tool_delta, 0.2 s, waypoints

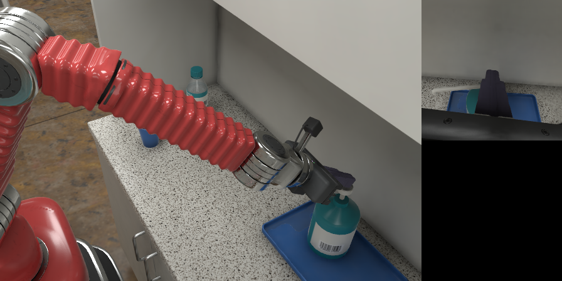R 285 632 587, 74 56 36, 44 0 -90, 0. Camera 857, 0 66 75, 100 0 0

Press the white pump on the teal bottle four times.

R495500504
